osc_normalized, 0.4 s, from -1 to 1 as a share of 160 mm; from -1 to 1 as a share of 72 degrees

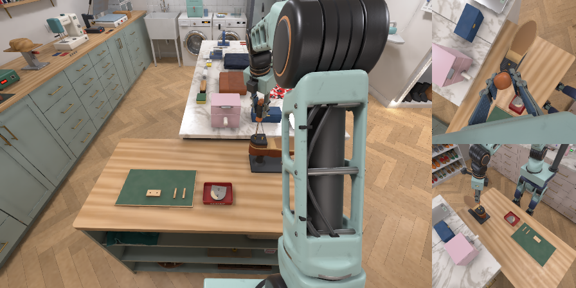R 636 -29 341, 21 -19 -96, -72 -69 -2, 32. Base. Camera 1 136 765, 72 1 -69, 2 -100 0

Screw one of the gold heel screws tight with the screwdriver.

[0.034, 0.003, 0.006, 0.033, -0.004, -0.707, 1.00, 0.000, 0.000, 0.000]
